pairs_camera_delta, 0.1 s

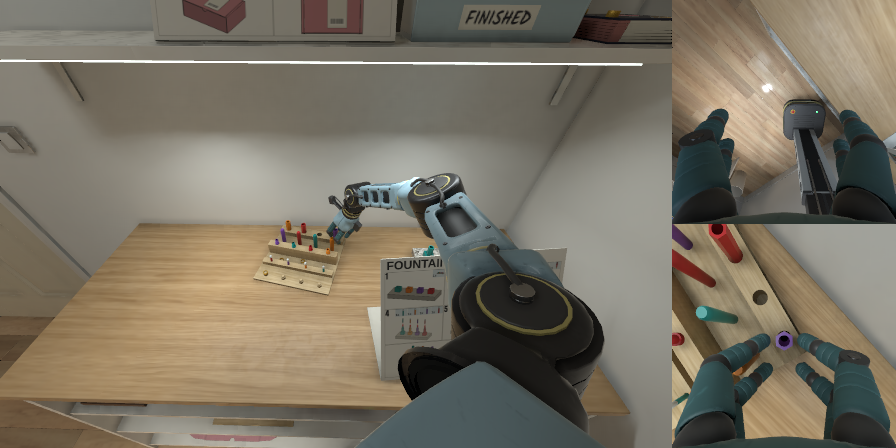R 12 37 911, -25 55 80, 70 -47 54, 27, tips 19 -22 131, 19 22 131, -19 21 131, -19 -21 131. L -476 170 256, 0 75 66, 70 -47 54, 112, tips 19 66 131, 19 -66 131, -19 -66 131, -19 66 131. Base. Head -46 41. Camera 684, 0 -75 -66

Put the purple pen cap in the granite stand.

R: position x=+0 y=+0 z=+0 rotation rx=+0.0 ry=+0.1 rz=+0.0 grip=-10 thumb thumb_x=+0 thumb_y=+5 thumb_z=+0 index index_x=+0 index_y=-5 index_z=+0 middle middle_x=+0 middle_y=-5 middle_z=+0 ring ring_x=+0 ring_y=+5 ring_z=+0 | L: position x=+0 y=+0 z=+0 | base forward=+0 left=+0 turn_left=+0.0 | head pan=+0.1 tilt=+0.0
